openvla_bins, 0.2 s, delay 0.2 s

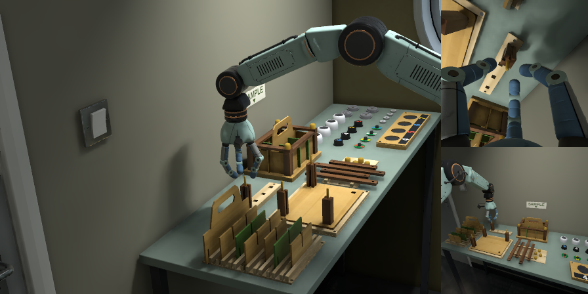R 53 67 1668, 8 93 35, -87 -11 49, 32, tips 0 -38 147, 15 8 147, -15 8 147. Base. Camera 772, -8 -93 -35

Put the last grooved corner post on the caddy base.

129 137 131 128 130 129 57 128 128 128 128 128 128 128 128 128 128 128 128
